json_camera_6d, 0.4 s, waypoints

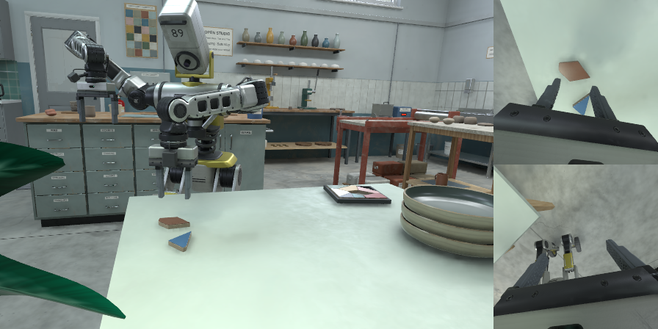R -501 -153 1099, -3 98 21, -98 -7 17, 110. L -183 72 822, -3 98 22, 100 4 -5, 56. Base. Camera 341, 3 -98 -21
{"right": {"position": [-0.501, -0.153, 1.099], "rotation": [-0.180, 0.205, -0.962, -0.983, -0.068, 0.169], "gripper": 0.110}, "left": {"position": [-0.183, 0.072, 0.822], "rotation": [0.058, -0.215, 0.975, 0.998, 0.043, -0.050], "gripper": 0.056}, "base": [0.000, 0.000, 0.000]}

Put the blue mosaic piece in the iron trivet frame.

{"right": {"position": [-0.501, -0.153, 1.099], "rotation": [-0.180, 0.205, -0.962, -0.983, -0.068, 0.169], "gripper": 0.110}, "left": {"position": [-0.182, 0.073, 0.822], "rotation": [0.057, -0.215, 0.975, 0.998, 0.043, -0.048], "gripper": 0.056}, "base": [0.049, 0.001, 0.034]}
